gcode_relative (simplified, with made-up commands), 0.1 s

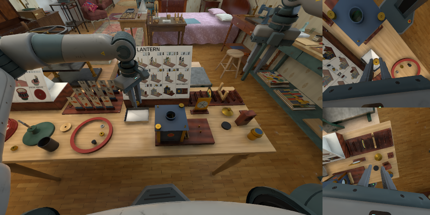R 586 -462 309, 0 0 -100, -42 -91 0, 34. L 524 81 193, 1 1 -100, -80 61 0, 22. Base. Camera 133 -8 608, 65 -5 -76, -8 -100 0

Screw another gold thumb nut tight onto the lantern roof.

T2 G91 G1 X-3.1 Y-25.2 Z4.7 A0.1 B0.0 C0.8 S12.0
